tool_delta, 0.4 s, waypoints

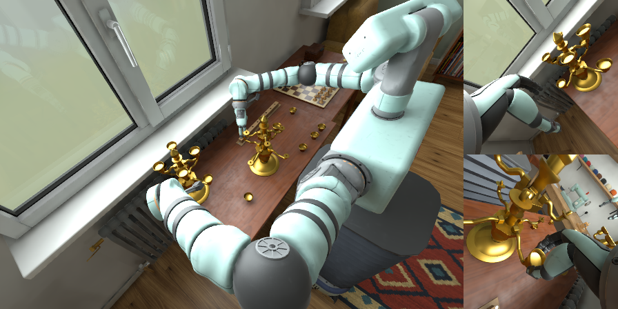R -28 741 699, 0 100 0, -10 0 -99, 30, tips 13 17 104, 20 58 105, 5 60 105. L -250 595 289, 1 100 0, 76 0 -65, 70, tips 12 2 105, 20 -80 105, 5 -80 105. Base. Camera 909, -9 79 61, 99 11 0

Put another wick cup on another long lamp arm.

R499501501500500500501t500499500i500501500m500501500 L500500500500500500501t500501500i500500500m500500500 B500500500
